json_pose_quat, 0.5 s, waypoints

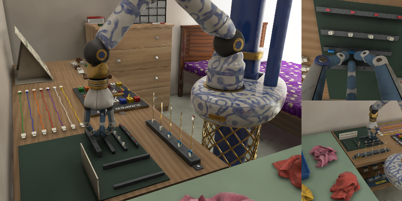R 512 -241 32, 0 0 -100, 84 55 0, 13, tips 0 -15 147, 12 7 146, -13 7 147. Camera 1073 298 430, -79 -50 -36, -54 84 1
{"arm": {"position": [0.512, -0.241, 0.032], "rotation": [0.001, 0.476, 0.880, -0.001], "gripper": 0.013, "thumb": [0.000, -0.015, 0.147], "index": [0.012, 0.007, 0.146], "middle": [-0.013, 0.007, 0.147]}}

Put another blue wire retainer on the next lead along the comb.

{"arm": {"position": [0.511, -0.241, 0.032], "gripper": 0.002, "thumb": [0.000, -0.009, 0.147], "index": [0.008, 0.004, 0.146], "middle": [-0.008, 0.005, 0.147]}}
